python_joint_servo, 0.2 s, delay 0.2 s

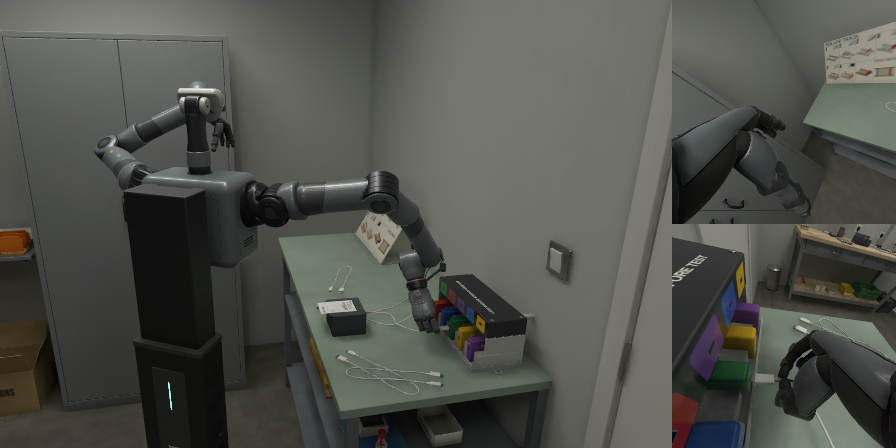R joints 11 105 -63 87 -96 64 -2, 243 -660 910, 21 -32 -92, -97 -15 -17, 0, tips 17 37 108, 24 51 109, 6 45 64, -14 43 57. L joints 77 81 -33 121 86 -97 58, 521 207 1385, 0 0 -100, -100 0 0, 96, tips 17 13 122, 29 -106 123, 6 -107 125, -18 -107 121. Torso joints 767. Base. Camera -1116 -776 1668, 91 29 -30, 31 -95 1
right.servo_j([0.198, 1.841, -1.092, 1.519, -1.670, 1.112, -0.042])
right.gripper.move(0.000)
right.move_thumb(0.017, 0.037, 0.108)
right.move_index(0.024, 0.051, 0.109)
right.move_middle(0.006, 0.045, 0.064)
right.move_ring(-0.014, 0.043, 0.057)
left.servo_j([1.339, 1.407, -0.582, 2.119, 1.498, -1.701, 1.008])
left.gripper.move(0.096)
left.move_thumb(0.017, 0.013, 0.122)
left.move_index(0.029, -0.106, 0.123)
left.move_middle(0.006, -0.107, 0.125)
left.move_ring(-0.018, -0.107, 0.121)
torso.move(0.767)
base.move(0.000, 0.000, 0.000)

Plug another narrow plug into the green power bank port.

right.servo_j([0.206, 1.822, -1.087, 1.481, -1.670, 1.120, -0.064])
right.move_thumb(0.018, 0.043, 0.105)
right.move_index(0.024, 0.046, 0.105)
right.move_middle(0.006, 0.044, 0.067)
right.move_ring(-0.014, 0.042, 0.060)
left.servo_j([1.343, 1.399, -0.587, 2.116, 1.494, -1.704, 1.010])
